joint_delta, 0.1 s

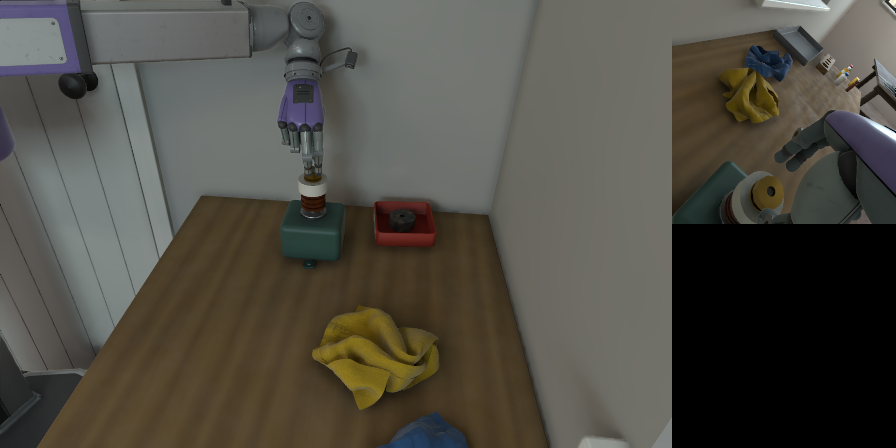R joints -49 87 221 -35 -100 112, 578 435 951, 2 1 -100, 43 -90 0, 46, tips 13 17 122, 24 78 123, 7 78 123, -8 29 70, -17 30 61. Torso joints 694. Camera 938 -260 1353, -34 75 -57, 91 42 1

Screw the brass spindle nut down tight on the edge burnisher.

R506514447471595477515t502493500i500508500m500507500r500501503l500502505
